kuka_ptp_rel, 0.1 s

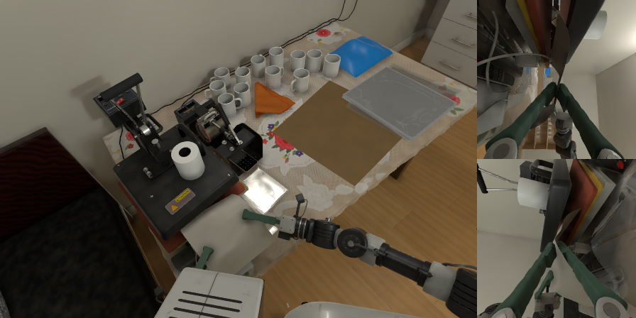R joints 57 -6 -76 62 -9 12 -81, 473 335 932, 16 98 -9, 35 -14 -93, 1. L joints -15 56 -41 102 62 24 -49, 345 441 906, 98 -19 1, -4 -11 99, 1. Torso joints 512. Camera 95 205 1779, 57 19 -80, 17 -98 -11

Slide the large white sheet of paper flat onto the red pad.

R: PTP_REL {A1 0.95, A2 -0.44, A3 -1.12, A4 -0.93, A5 0.62, A6 0.25, A7 1.85}
R: GRIP(0.0)
L: PTP_REL {A1 -0.17, A2 0.80, A3 0.20, A4 0.40, A5 -0.39, A6 -0.74, A7 0.56}
L: GRIP(0.0)
